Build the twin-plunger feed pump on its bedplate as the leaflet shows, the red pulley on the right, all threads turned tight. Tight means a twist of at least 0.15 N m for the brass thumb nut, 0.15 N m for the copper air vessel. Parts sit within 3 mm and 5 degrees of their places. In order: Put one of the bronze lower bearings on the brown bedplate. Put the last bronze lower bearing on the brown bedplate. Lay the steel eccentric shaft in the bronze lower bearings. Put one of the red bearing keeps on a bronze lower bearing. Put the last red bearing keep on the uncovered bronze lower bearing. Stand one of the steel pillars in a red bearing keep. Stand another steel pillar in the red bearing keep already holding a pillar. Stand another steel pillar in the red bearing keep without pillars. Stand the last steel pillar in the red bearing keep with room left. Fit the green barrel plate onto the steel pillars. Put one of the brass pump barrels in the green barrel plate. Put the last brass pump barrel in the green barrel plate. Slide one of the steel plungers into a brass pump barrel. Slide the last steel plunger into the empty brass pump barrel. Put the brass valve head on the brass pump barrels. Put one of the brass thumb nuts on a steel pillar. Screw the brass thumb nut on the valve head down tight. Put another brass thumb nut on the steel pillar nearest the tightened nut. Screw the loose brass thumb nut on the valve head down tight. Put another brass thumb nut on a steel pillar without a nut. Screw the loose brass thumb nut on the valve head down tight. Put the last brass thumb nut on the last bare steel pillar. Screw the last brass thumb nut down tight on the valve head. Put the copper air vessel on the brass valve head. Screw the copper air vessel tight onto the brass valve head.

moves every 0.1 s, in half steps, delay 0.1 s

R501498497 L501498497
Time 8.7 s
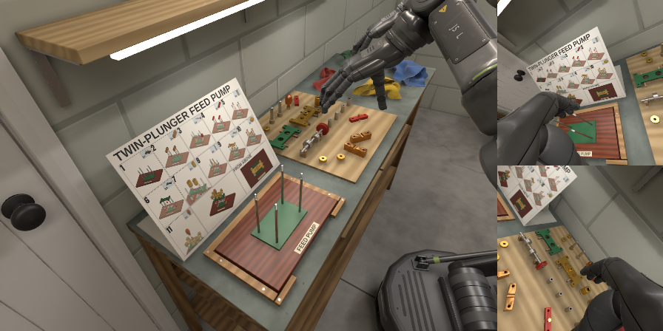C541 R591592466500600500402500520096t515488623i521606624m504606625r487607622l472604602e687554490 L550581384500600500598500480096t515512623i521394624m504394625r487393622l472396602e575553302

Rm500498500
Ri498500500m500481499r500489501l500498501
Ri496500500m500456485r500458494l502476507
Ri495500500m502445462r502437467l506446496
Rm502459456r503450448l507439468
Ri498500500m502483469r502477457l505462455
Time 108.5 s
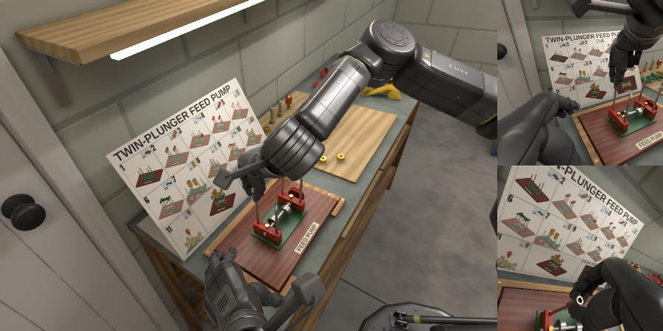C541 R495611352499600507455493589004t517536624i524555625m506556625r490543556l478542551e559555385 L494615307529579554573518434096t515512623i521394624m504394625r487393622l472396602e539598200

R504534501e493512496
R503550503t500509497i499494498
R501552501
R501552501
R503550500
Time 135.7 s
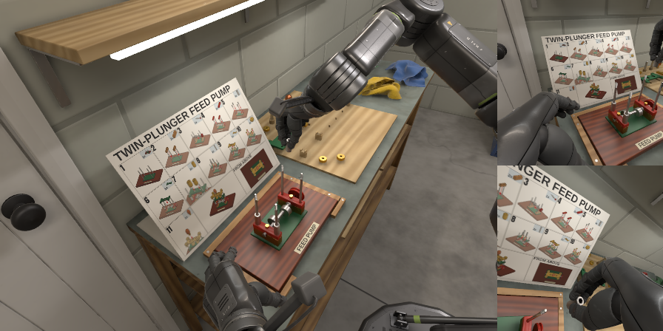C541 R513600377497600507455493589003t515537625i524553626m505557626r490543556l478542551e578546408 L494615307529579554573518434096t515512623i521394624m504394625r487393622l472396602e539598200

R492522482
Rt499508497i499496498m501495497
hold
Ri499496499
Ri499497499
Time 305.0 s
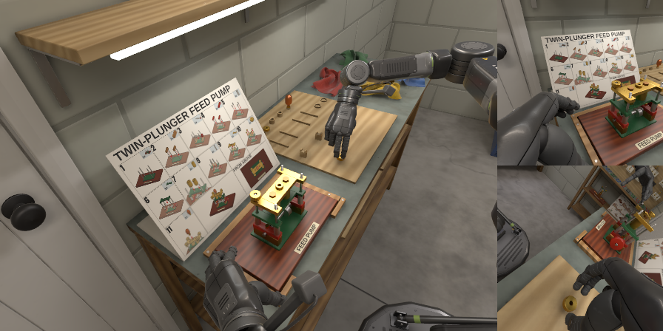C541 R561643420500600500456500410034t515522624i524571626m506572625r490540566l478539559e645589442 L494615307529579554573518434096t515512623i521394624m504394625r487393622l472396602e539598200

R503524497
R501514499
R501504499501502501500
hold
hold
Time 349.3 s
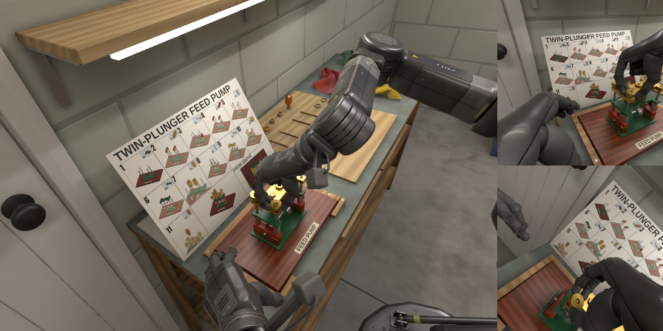C541 R506613344500600499416500554016t514531624i524562625m505562624r490542556l478542551e563564402 L494615307529579554573518434096t515512623i521394624m504394625r487393622l472396602e539598200

R501498501501628499500e468432378
R503498503503630497500t504514496i499496499m501496499r500501500e479426369
R502496504501628499500e484450379
R502496504500630500500t504513497
R502498504499626499500t506512497i499496499e475520415
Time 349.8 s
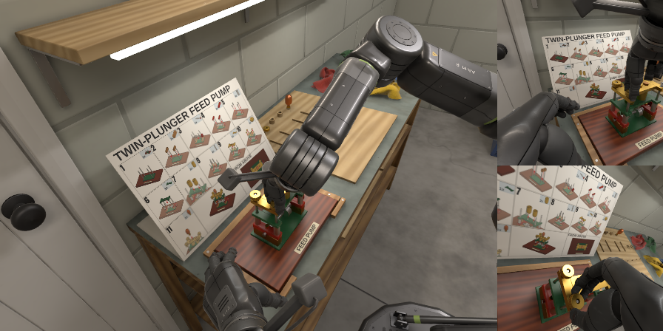C541 R506612344499600500494500600016t511531624i524562625m507563625r490543556l478542551e559552380 L494615306529579554573518434096t515512623i521394624m504394625r487393622l472396602e539598200

R502498504500594497500t507511497i499497499e487512434
R504498501500550497500t507510497i499499499m499496498
Rt508510498i499500500
Rt504510498
Rt503514496i500497499m500493497
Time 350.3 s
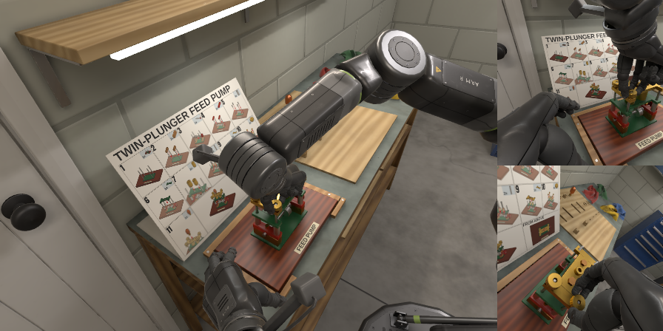C541 R505612345499600501545500589018t516530624i523562625m506564625r490543556l478542551e556554367 L494615307529579554573518434096t515512623i521394624m504394625r487393622l472396602e539598200

Rt502510497i500497499m500496498
R503500503t500502500i500499500m500499500
Rt500499500i500501500m500501500
Rt500498500i500502500m500502500
R504500501500488500500t500498499i500503500m500503500
R504500501500450500500m500503500e500508535
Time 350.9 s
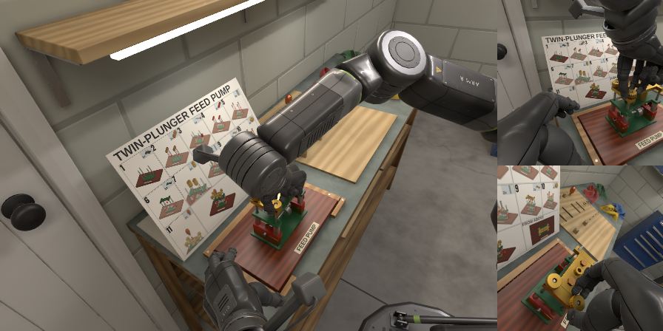C541 R505613345500600500545500589020t515528625i523563624m506564625r490543556l478542551e556555367 L494615307529579554573518434096t515512623i521394624m504394625r487393622l472396602e539598200

R503498500500412500500t500499500
R503496500499392501500e523474564
R503496500499388501500
R504496498500386500500i500501500m500501500r500499502l500499501
R503498500500386500500i500502500r500498504l500498504
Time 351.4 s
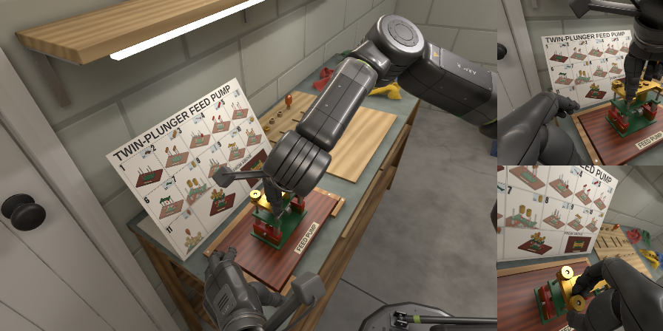C541 R505613345500600500472500596025t515526624i523565625m506567625r490543556l478542551e561550383 L494615307529579554573518434096t515512623i521394624m504394625r487393622l472396602e539598200

R501498501500386500500t500499500r500499504l500499503
R503498503500388500500r500499502l501498503
R504498501500388500500i500501500r500498504l501499504e544520594
R504498498499388501500i500501501m500501501l501499504
R503500500499386499500
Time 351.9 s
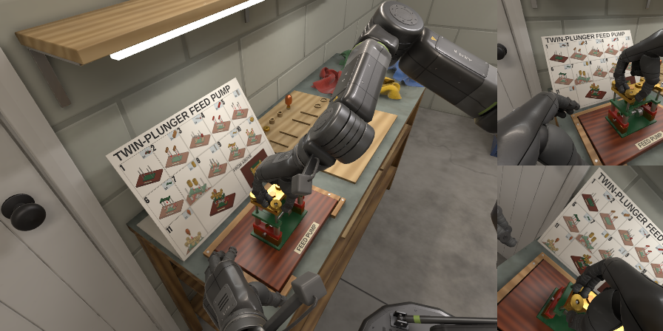C541 R506613344500600501406500534026t515525624i523567625m506566624r490540562l479539556e571553405 L494615307529579554573518434096t515512623i521394624m504394625r487393622l472396602e539598200

R503500503499388499500r500500502l500500502e536550574
R502498504497396500500
R503496503499402501500r500500502
R501498501497406500500
R500498503499406499500r500501501e484584512
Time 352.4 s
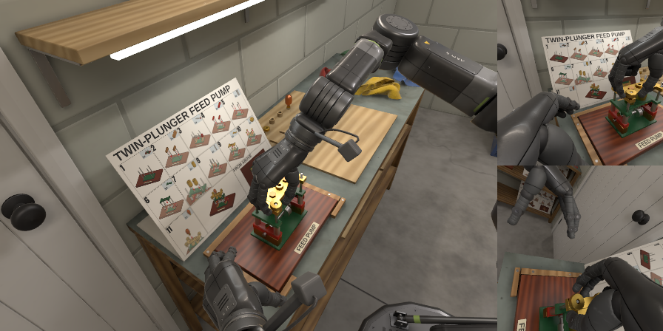C541 R506613344500600501410500456028t515525624i523568626m506568626r490539565l478539559e576562417 L494615307529579554573518434096t515512623i521394624m504394625r487393622l472396602e539597200

R500500503497420500500e475592501
R501502501499452501500
R501498501
R504496501
hold
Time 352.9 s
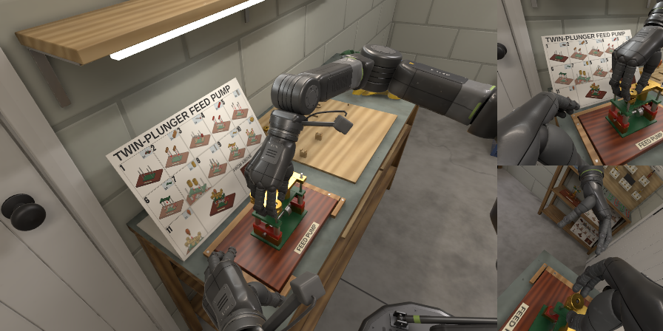C541 R505613344499600500444500417028t515525624i523568626m506568626r490540566l478539559e573577418 L494615307529579554573518434096t515512623i521394624m504394625r487393622l472396602e539598200

hold
hold
hold
R503498500
hold
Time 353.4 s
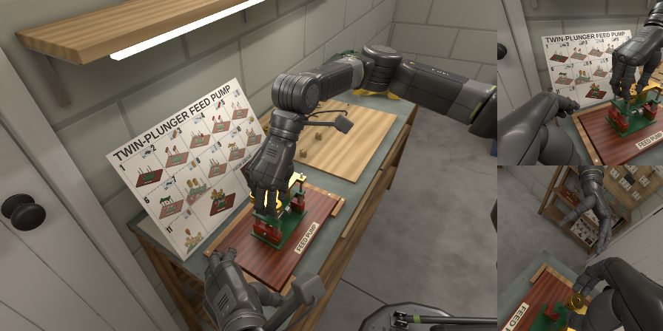C541 R506613344500600500444500417028t515525624i523568626m506568626r490540566l478539559e573577419 L494615307529579554573518434096t515512623i521394624m504394625r487393622l472396602e539598200

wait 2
Rt500505500i500494500m500495500
hold
Ri500494500m500494500
Rt500504500i500496500m500494500
Rt499500500i500498500m500499500
Rt501510497i499494498m500495497r500500499
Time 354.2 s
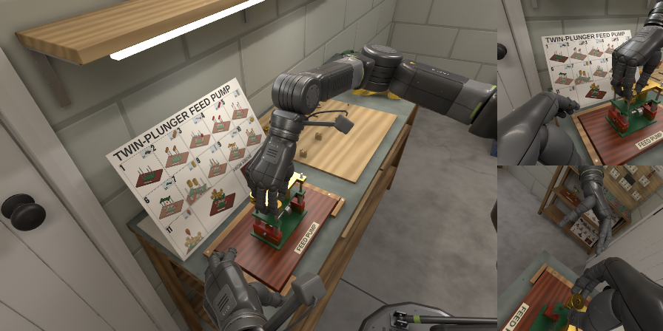C541 R506613344499600500444500417019t515529625i524562626m506563626r490540566l478539559e573577418 L494615307529579554573518434096t515512623i521394624m504394625r487393622l472396602e539598200

Rt502522493i498489496m500491495r500500497l501500498
Rt503529488i498485494m499486493
R504498501500516500500r500500497l501501497
R503498500500552500500t503528489i497484494m500486494r500500497
R503496500500584500500l500500498
R503496500500598500500r500500497l500500498
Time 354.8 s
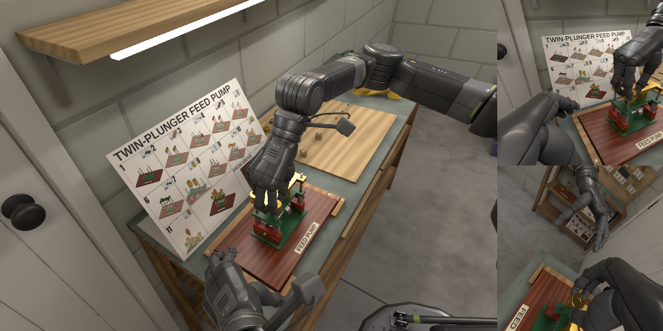C541 R506613344500600500428500430015t513531624i524560625m506562625r491540561l479540556e575573419 L494615307529579554573518434096t515512623i521394624m504394625r487393622l472396602e539598200

R501498501500602500500t508528489m498484493l500500498e484484479
R501498501500586500500t511528489i497486495m498483492r500501497l500501498e474508476
R502496504499552501500t514528489i497487495m498482492l500501498
R500496506
Rt513528489i497490496r499501498l500501498
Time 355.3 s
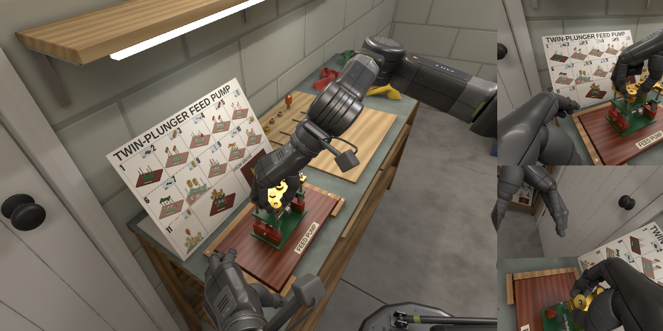C541 R506613343499600500401499485013t510532623i524557625m506564626r491541558l479541553e572571416 L494615306529579554573518434096t515512623i521394624m504394625r487393622l472396602e539598200

hold
Rt510523492i498492497m500485494
Rt503509498i499497499m500494498r500500501l500500501
R500498508t499500500i500500499m500501500r501499501l500499501
Rt499499500i500501500
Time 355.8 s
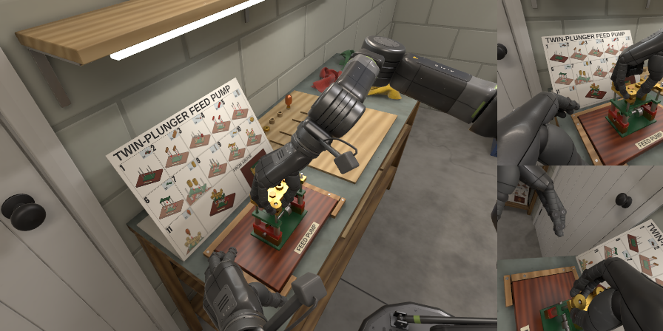C541 R506613344499600500401499485016t511531624i525559625m505565626r490541557l478541552e572571416 L494615307529579554573518434096t515512623i521394624m504394625r487393622l472396602e539598200

R502498507500498500500t499499500i499501500m500502500
R502498504500466497500t499498500i499501500m500502500
R503498503500428497500t500495500i499504500m500505500r500500501l501500501
R503498503500402500500t502495500i499507499m500503499r500498503l501498502
R503498503499394501500t503497500i499507499m501501499r499499505l501499505
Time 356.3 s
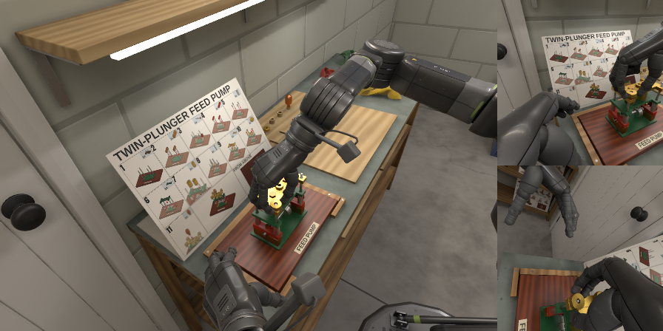C541 R506613344501600501409501459024t510527624i525564626m505568626r491541558l478541553e573574418 L494615307529579554573518434096t515512623i521394624m504394625r487393622l472396602e539598200

R501496501499402501500t503500500
R500496500497436500500t503500500i500501500r500500503l500500503
Ri500499501r500500502l500500502
R503498500t501500500r500500502l500500502
R503496500499500501500r500500502
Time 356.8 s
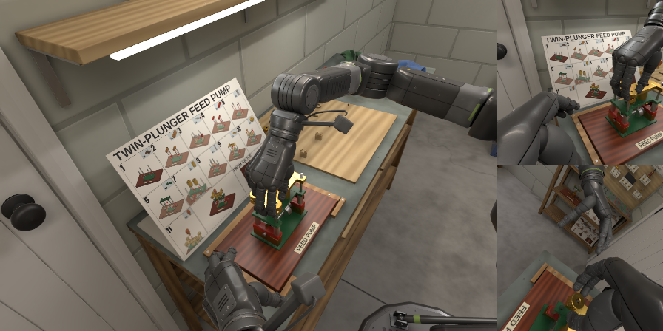C541 R506613344500600500444500417028t515525624i524569625m506568625r490539564l479539558e572581418 L494615307529579554573518434096t515512623i521394624m504394625r487393622l472396602e539598200

Rl500500501
R501498501r500501502l500500501
hold
R500498503
hold
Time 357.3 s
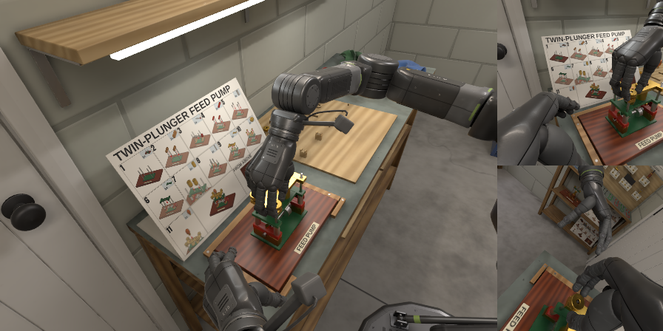C541 R506613344500600500444500417028t515525624i524568626m506568625r490540566l479539560e572581418 L494615307529579554573518434096t515512623i521394624m504394625r487393622l472396602e539598200

R501498501
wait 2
Rt500503500i500496500m500497500
Rt500504500i500494500m500495500
Rt500504500i500494500m500495500
Rt500504500i500494500m500495500
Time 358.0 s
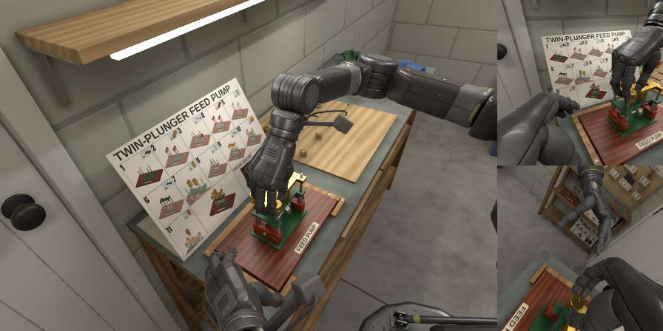C541 R505613344500600500444500417021t515528624i524564626m506564625r490540566l479539560e572581418 L494615307529579554573518434096t515512623i521394624m504394625r487393622l472396602e539598200

Rt500499500i500498500m500495500
Rt500501500i500498499m500499500
Rt501513496i499493497m500495497r500500498l500500499
Rt502523492i498488496m499491495r500500497l501500497
R503498503500508500500t502521493i498489497
R501496501500542500500t502520493i498488496r500500497l501501497
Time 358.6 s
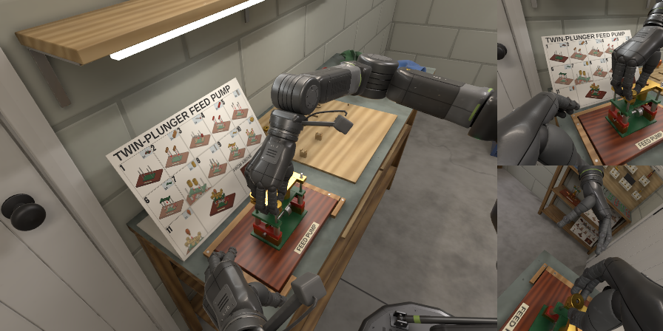C541 R506613344500600500443500418016t515530624i524562625m506561624r490540564l479539557e572581418 L494615307529579554573518434096t515512623i521394624m504394625r487393622l472396602e539598200

R503496500501578499500t502520494r500500497
R503498500500600500500l500500498
R503498500500604500500t505521493i497489496m500491496r500500497l500500498e485490484
R501496501499592501500t508523492i497488496m500488495l500500498e475508474
R501496501499558501500t511525490i496486495m500486494r500500497l500501498
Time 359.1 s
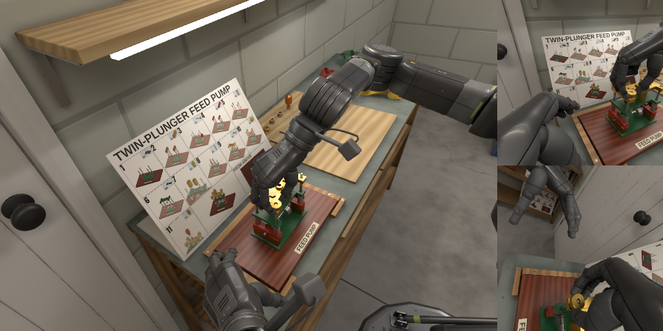C541 R506613344500600500403500476013t508532623i525560625m506562624r491540559l479540554e571578417 L494615306529579554573518434096t515512623i521394624m504394625r487393622l472396602e539598200

Rt514526490l500501498
Ri496485494r499501498l500501498
Rt515526490m499488495
Rt513522492i497487495m499490496r500501499
Rt506510497i499494498m500496498
Rt500499500i500501500m501500500r501499501l500500501
Rm500501500r500499501
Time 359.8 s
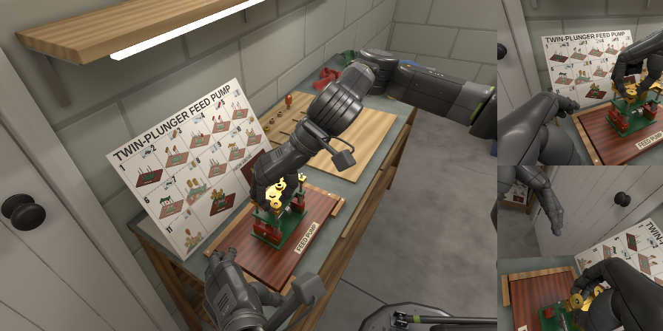C541 R505613345499600500401499486014t507532623i525561625m506561625r490541557l478541551e570578416 L494615307529579554573518434096t515512623i521394624m504394625r487393622l472396602e539598200

R503498500501498499500t501498500i500502500m500501500
R503498500501468499500t501498500i500502500m500502499
R503498500500428500500t501496500i500505500m500504499
R503498503500400500500t505495501i499506500m500505500r500500503l500500502
R502498504499392501500t506497501i499504500m500505501r500499504l501498505
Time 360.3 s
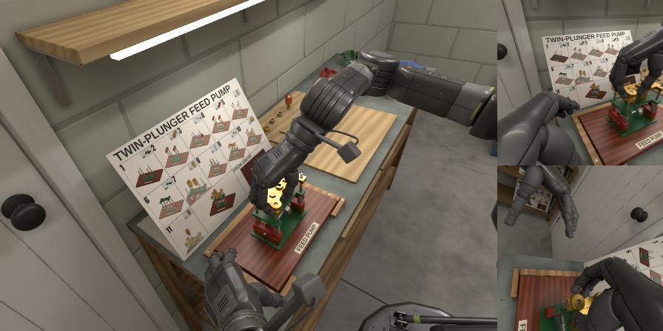C541 R506613344500600501409501458023t507528623i525566626m507566624r490540558l478541552e572579417 L494615306529579554573518434096t515512623i521394624m504394625r487393622l472396602e539598200

R500498503499402501500t506498501m500502501
R500498503499438501500r500501504l500500503
Rr500501504l500500502
Rl500500502
R503498500
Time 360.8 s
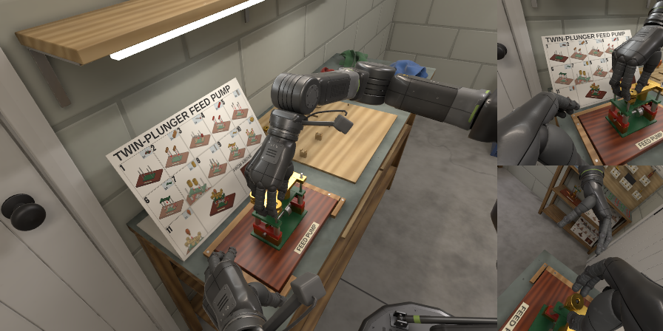C541 R506613344500600500444500417029t514525624i524568626m507569625r490540565l478540558e571586417 L494615307529579554573518434096t515512623i521394624m504394625r487393622l472396602e539598200

Rt501501500
Rl500499501
R503498500t501500500
Rr500500501
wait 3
Ri500498500m500499500
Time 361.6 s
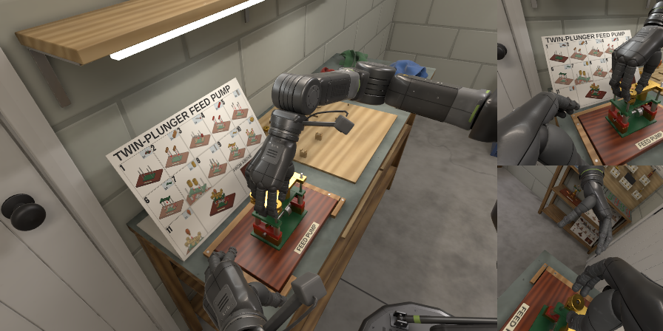C541 R506613344500600500444500417028t515525624i524568626m507569625r490540566l478539560e571586417 L494615307529579554573518434096t515512623i521394624m504394625r487393622l472396602e539598200

Rt500504500i500494500m500495500
hold
Rt500504500i500494500m500495500
Rt500504500i500494500m500495500
Rt500499500i499498500m500497500
Rt500508498i499495498m499496498r500500499l501500499
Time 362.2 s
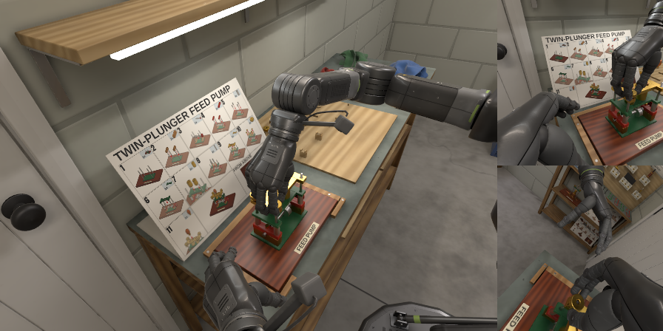C541 R506613344500600500444500417019t515528624i525562626m507563626r490540566l478539560e571586417 L494615307529579554573518434096t515512623i521394624m504394625r487393622l472396602e539598200

Rt502519494i498491496m499492496r500500497l501500497
Rt503530488i497486494m499487493
R503498503500528500500r500500497l501500497
R503498503500568500500i497485494m500487494r500500497l501500497
R504498501500600500500e506476505
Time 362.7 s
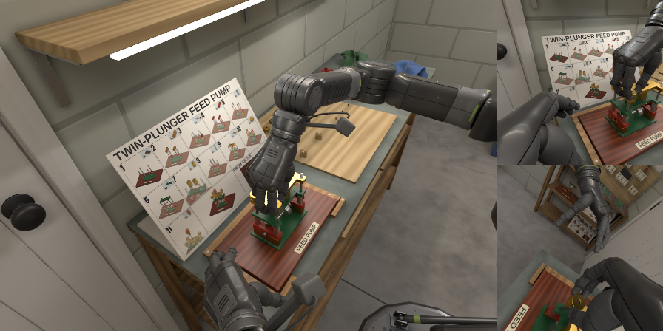C541 R506613344500600501430501429015t513531623i523560625m506562625r491540562l480539556e572584418 L494615307529579554573518434096t515512623i521394624m504394625r487393622l472396602e539598200

R503498500500610500500t505527490r499500497l500500498e484500482
R501496501499604501500t509526490i498486495m499484493r499500497l500500498
R499496504499568501500
R500496506t516526490i497490496m498482492r500501498l500501498
Rt518527490r500501498
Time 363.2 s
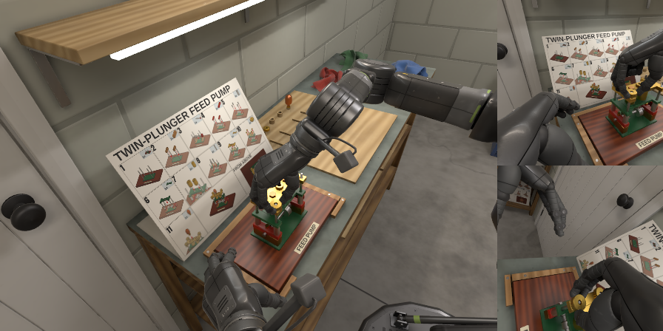C541 R506613344500600500401500485012t505532622i525557624m508564625r490540559l479539553e569583415 L494615306529579554573518434096t515512623i521394624m504394625r487393622l472396602e539598200

hold
Rt514524492m498484493r500501499l500501499
Rt506511497i499493498m499495498
Rt497500499i500497499m500503500r500500501l500500501
Rt498499499i501498499m501504500l500499501
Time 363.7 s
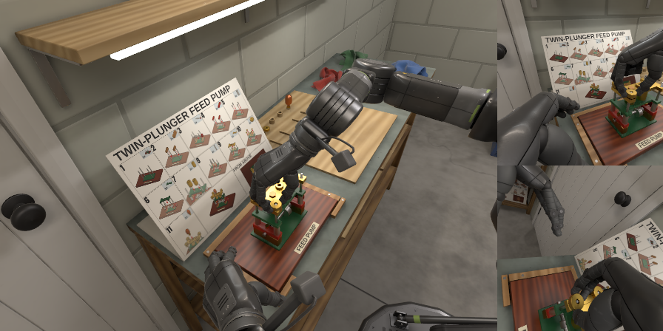C541 R506613344500600500401500486015t507531623i525561625m507562625r490541557l478541552e569583415 L494615307529579554573518434096t515512623i521394624m504394625r487393622l472396602e539598200

Rt498498499i500499499m501504500
Rt500498500i500500499
Rt500496500i500502499m500504500
Rt504493501i500510500m499507500r500500502l501499502
Rt507494502i500511501m499505501l501498503
